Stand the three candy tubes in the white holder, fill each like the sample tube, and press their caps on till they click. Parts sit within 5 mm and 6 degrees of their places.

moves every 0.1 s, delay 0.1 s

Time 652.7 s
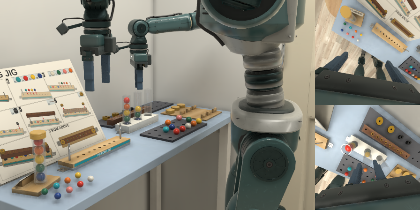C513 R481569623500600500479500598032e551506650 L461547506500600499519501598110e471468436

R540509495500491500500
R540526494500490500500
R537538494499489500500
R533541495499490500500
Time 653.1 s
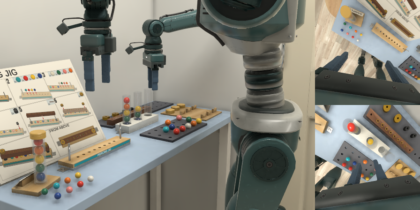C513 R494570622500600500470500595035e562500652 L461547506500600499520501598110e471468436

R527541497500492500500
R520538497500494500500
R510529498500496500500
R504519499
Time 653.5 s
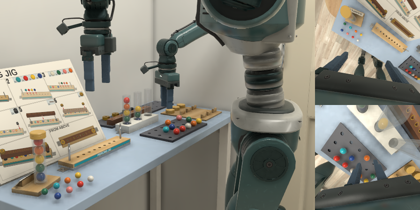C513 R507589620500600500457500590035e567501652 L461547506500600499519501598110e471468436

R500511501
R500506500
hold
R500501500
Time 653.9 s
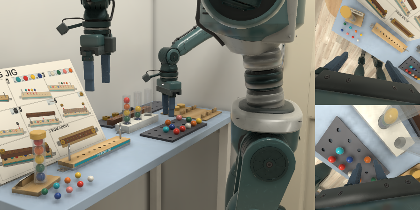C513 R508595620500600500455500589035e566503651 L461547506500600499519501598110e471468436

hold
hold
R500507501
R500514501
R500517500
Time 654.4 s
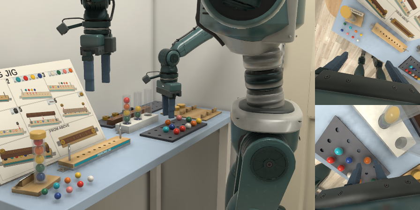C513 R508596620500600500455500589035e566504651 L461547506500600499519501598110e471468436

R500516500
R500510500
hold
hold
